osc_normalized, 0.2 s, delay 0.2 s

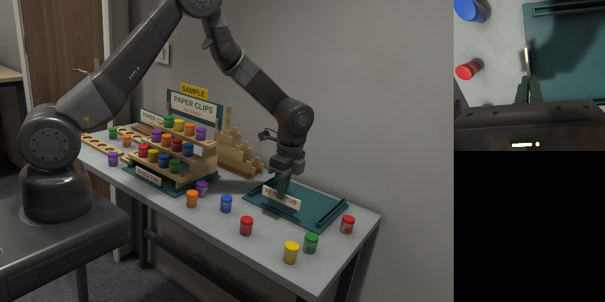R 515 -331 893, 0 0 -100, 100 2 0, 3. Base. Camera -256 -732 1358, 73 57 -38, 64 -76 9

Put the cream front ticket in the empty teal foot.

[-0.002, -0.002, -0.002, 0.003, 0.002, 0.000, 1.00, 0.000, 0.000, 0.000]
